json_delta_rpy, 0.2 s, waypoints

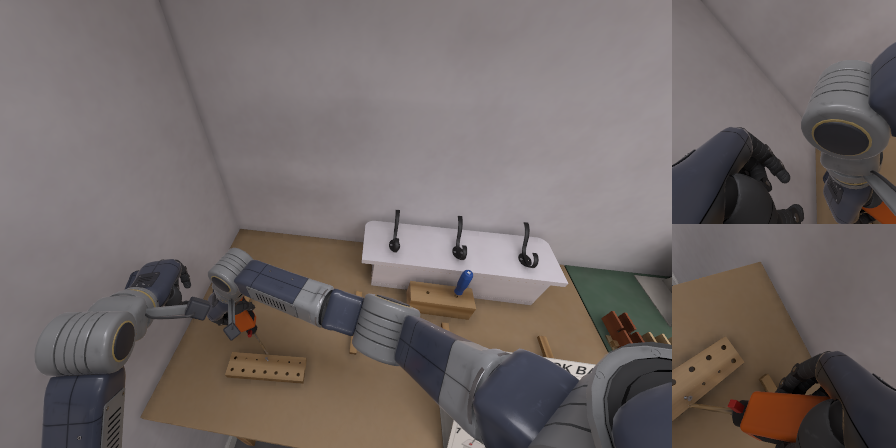R 499 152 1024, 19 -34 -92, 7 94 -33, 35, tips 0 21 123, 23 69 125, 5 72 125, -13 65 122, -27 67 109. L 460 214 1215, 26 0 -97, -97 -1 -26, 13, tips 15 -27 124, 15 -67 126, 6 -43 74, -10 -41 66, -22 -39 60. Base. Camera 114 -14 1707, 69 -14 -71, -20 -98 0

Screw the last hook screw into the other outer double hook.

{"right": {"position": {"x": 0.1, "y": 0.0, "z": -0.8}, "rotation": {"roll": 0.2, "pitch": -0.2, "yaw": -0.4}, "grip": 0.21, "thumb": {"thumb_x": 11.7, "thumb_y": 37.1, "thumb_z": -11.3}, "index": {"index_x": -2.0, "index_y": -19.9, "index_z": -6.9}, "middle": {"middle_x": -0.9, "middle_y": -11.3, "middle_z": -3.0}, "ring": {"ring_x": 0.1, "ring_y": -1.3, "ring_z": -1.0}, "little": {"little_x": -0.9, "little_y": -0.1, "little_z": 0.0}}, "left": {"position": {"x": -0.2, "y": -0.6, "z": 0.2}, "rotation": {"roll": 0.1, "pitch": -0.2, "yaw": 0.6}, "thumb": {"thumb_x": 0.1, "thumb_y": 0.1, "thumb_z": 0.0}, "index": {"index_x": -0.1, "index_y": 0.3, "index_z": -0.1}, "middle": {"middle_x": -0.1, "middle_y": -0.1, "middle_z": 0.0}, "ring": {"ring_x": 0.0, "ring_y": -0.1, "ring_z": 0.1}, "little": {"little_x": 0.2, "little_y": 0.0, "little_z": 0.0}}, "base": {"forward": -0.1, "left": -0.2, "turn_left": 0.0}}
